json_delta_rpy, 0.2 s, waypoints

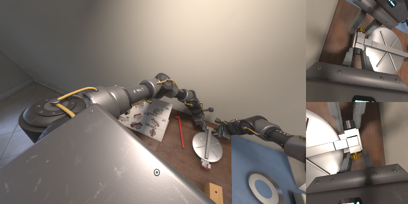R 614 -124 26, 8 29 -95, 96 23 15, 31. L 594 -48 49, -1 -64 -77, -95 -24 20, 25. Base. Camera 110 47 749, 49 38 -78, 62 -79 0

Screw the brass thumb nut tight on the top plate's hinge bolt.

{"right": {"position": {"x": 4.3, "y": 1.9, "z": 8.0}, "rotation": {"roll": -0.2, "pitch": 0.4, "yaw": 0.2}, "grip": 0.27}, "left": {"position": {"x": -0.6, "y": -0.2, "z": 0.7}, "rotation": {"roll": -0.1, "pitch": 0.0, "yaw": -0.1}, "grip": 0.00}}
